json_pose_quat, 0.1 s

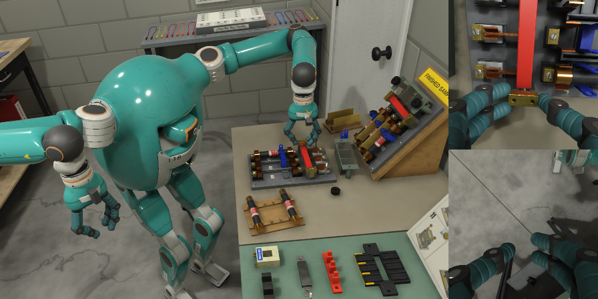R 330 -405 173, 0 0 -100, -5 100 0, 17, tips 0 -17 145, 12 16 146, -12 16 147. L 439 261 61, 0 0 -100, -73 -68 0, 28, tips 0 23 145, 12 -22 147, -12 -21 146. Base. Camera 964 -596 772, -59 56 -59, 74 66 -11
{"right": {"position": [0.330, -0.405, 0.173], "rotation": [0.001, 0.025, -1.000, 0.000], "gripper": 0.017, "thumb": [0.000, -0.017, 0.145], "index": [0.012, 0.016, 0.146], "middle": [-0.012, 0.016, 0.147]}, "left": {"position": [0.439, 0.261, 0.061], "rotation": [0.001, -0.918, 0.397, 0.001], "gripper": 0.028, "thumb": [0.000, 0.023, 0.145], "index": [0.012, -0.022, 0.147], "middle": [-0.012, -0.021, 0.146]}, "base": [0.000, 0.000, 0.000]}

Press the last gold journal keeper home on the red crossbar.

{"right": {"position": [0.330, -0.405, 0.172], "gripper": 0.016}, "left": {"position": [0.439, 0.261, 0.072], "gripper": 0.012, "thumb": [0.000, 0.017, 0.144], "index": [0.012, -0.017, 0.146], "middle": [-0.012, -0.018, 0.146]}}
